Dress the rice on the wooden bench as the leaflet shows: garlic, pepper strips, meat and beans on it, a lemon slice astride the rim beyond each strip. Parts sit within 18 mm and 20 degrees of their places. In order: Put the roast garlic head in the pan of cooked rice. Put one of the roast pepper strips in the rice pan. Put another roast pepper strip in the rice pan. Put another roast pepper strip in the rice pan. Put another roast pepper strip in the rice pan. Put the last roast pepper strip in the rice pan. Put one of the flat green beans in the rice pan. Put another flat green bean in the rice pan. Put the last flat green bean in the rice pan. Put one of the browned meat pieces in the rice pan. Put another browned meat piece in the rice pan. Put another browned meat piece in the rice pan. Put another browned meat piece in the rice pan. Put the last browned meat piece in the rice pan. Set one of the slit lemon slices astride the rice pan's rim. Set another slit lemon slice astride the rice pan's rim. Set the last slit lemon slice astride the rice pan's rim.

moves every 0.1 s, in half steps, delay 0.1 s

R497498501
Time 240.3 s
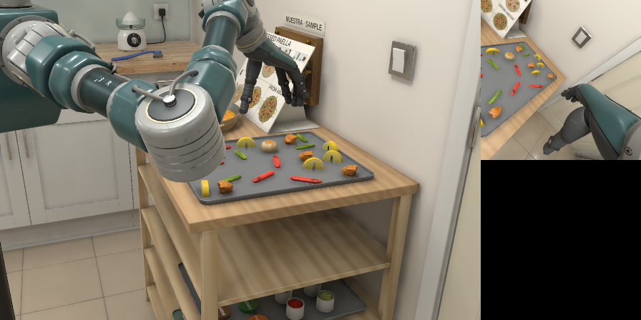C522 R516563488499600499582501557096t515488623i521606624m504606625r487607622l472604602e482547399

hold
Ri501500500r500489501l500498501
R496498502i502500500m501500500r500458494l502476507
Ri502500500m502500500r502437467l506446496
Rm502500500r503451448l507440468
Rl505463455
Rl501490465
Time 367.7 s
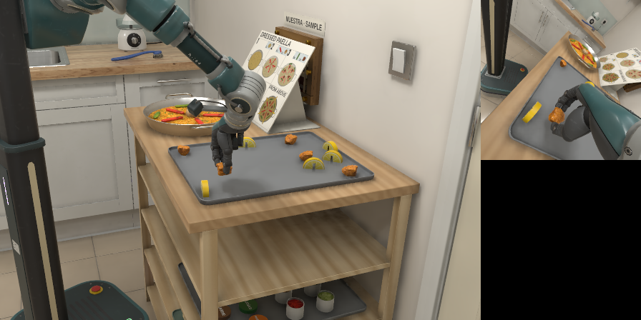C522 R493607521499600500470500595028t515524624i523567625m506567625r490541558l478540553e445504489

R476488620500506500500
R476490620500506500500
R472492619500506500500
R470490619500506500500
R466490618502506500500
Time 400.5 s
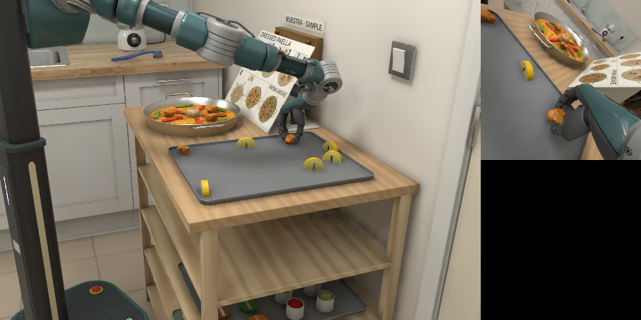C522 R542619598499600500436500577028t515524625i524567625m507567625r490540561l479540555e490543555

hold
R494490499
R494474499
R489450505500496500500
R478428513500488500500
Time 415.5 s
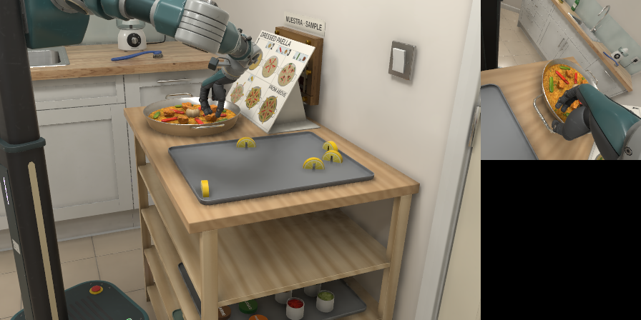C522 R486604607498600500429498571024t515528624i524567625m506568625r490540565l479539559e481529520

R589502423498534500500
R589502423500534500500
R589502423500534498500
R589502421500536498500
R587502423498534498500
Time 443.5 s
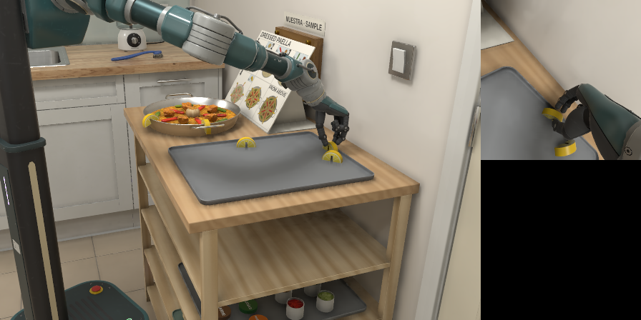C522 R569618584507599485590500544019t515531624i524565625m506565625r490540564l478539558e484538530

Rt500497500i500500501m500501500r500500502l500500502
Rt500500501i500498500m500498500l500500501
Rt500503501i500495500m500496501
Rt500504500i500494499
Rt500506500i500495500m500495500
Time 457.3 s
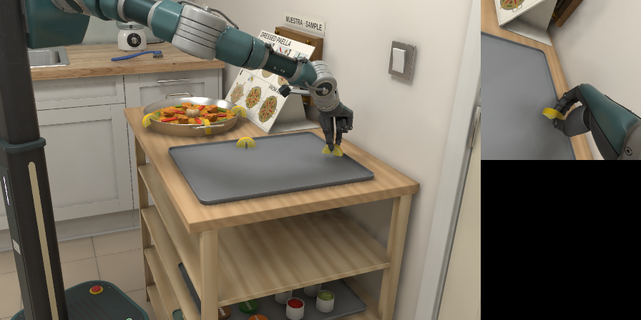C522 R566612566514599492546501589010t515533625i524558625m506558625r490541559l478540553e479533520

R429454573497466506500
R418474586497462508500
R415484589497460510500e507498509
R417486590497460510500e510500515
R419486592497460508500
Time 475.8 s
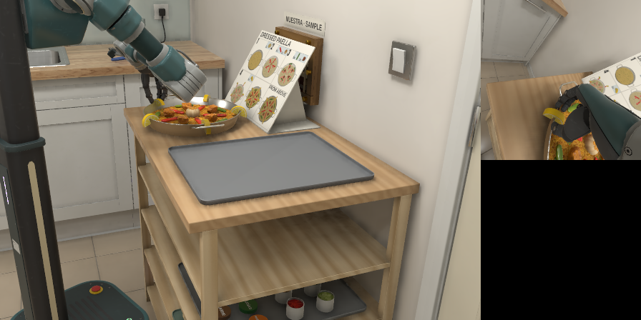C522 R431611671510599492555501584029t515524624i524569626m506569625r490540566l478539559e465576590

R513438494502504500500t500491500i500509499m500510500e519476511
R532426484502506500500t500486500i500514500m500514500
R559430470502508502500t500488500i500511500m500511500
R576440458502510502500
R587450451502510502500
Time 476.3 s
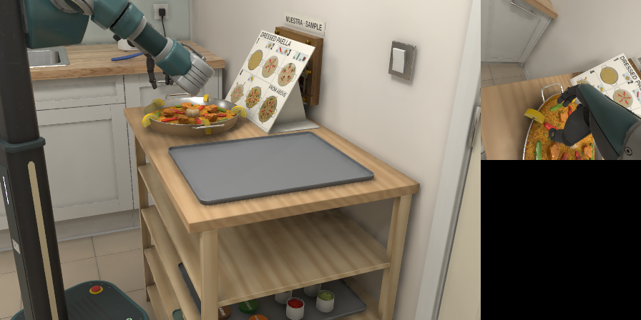C522 R440595667509599493558500581057t515511624i524583625m506583625r490540566l478539559e470571589

R590458448502510502500e547464422
R589468441502510502500e542462411
R587476437502510502500e536464400
R584488431502510502500e525466390
R581494424504510503500e516462383
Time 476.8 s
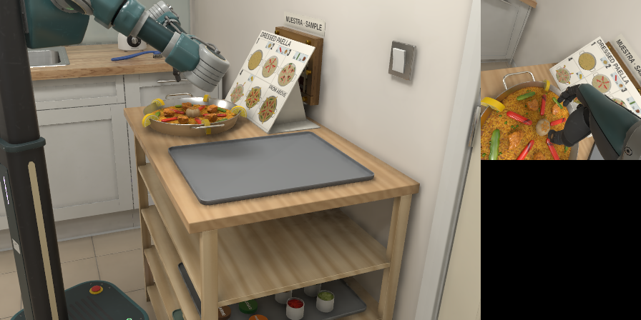C522 R462587653506600494565500576060t515509624i524584625m506584625r490540566l478539559e481562569

R576498419504510503500e509456378
R572498415502510502500e503448377
R567498410502510500500e494438378
R561500407502510500500e487428377
R556500403504510503500
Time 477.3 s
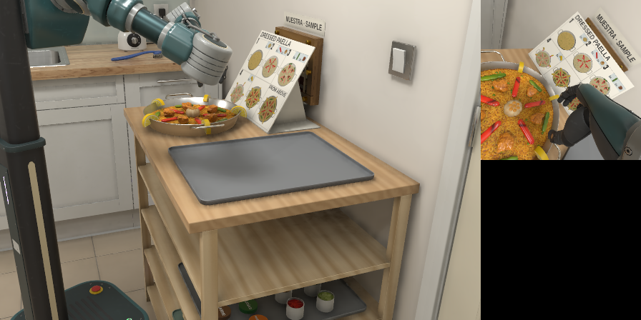C522 R481587632504600496571500570060t515509624i524584625m506584625r490540566l478539559e483551539

R550498400504510503500
R544498397502510502500
R540498398502510502500
R536498402502510502500
R531498409502508500500
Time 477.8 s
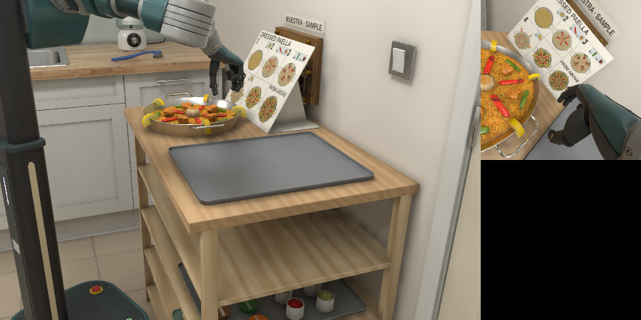C522 R495587604501600499578500563060t515509624i524584625m506584625r490540566l478539559e473519508

R522500426502506500500
R515500448502506502500
R506500473
hold
hold
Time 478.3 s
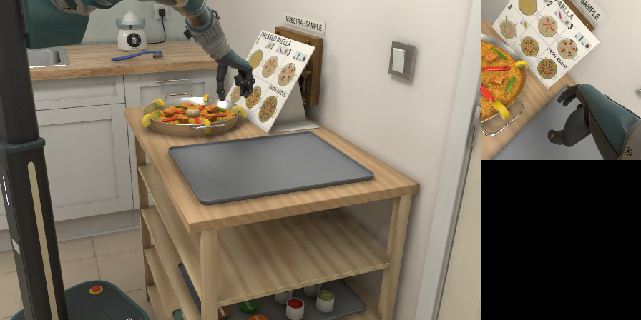C522 R498587593499600500580500560060t515509624i524584625m506584625r490540566l478539559e467504503

hold
R498498502
hold
hold
hold
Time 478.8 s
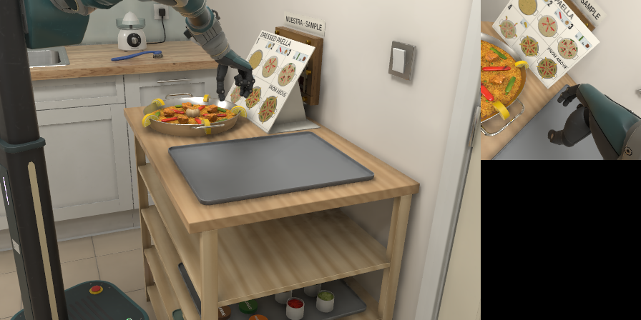C522 R498587593499600500580500560060t515509624i524584625m506584625r490540566l478539559e467504503

hold
hold
hold
hold
hold
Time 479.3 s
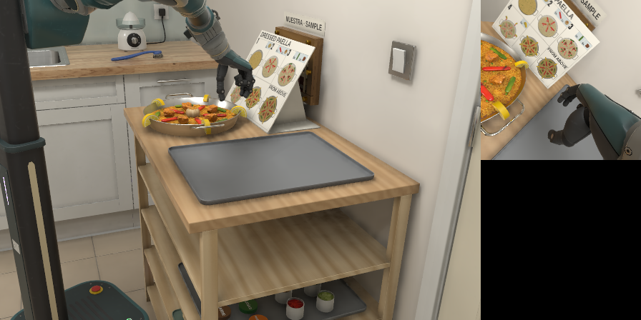C522 R498587593499600500580500560060t515509624i524584625m506584625r490540566l478539559e467504503

done
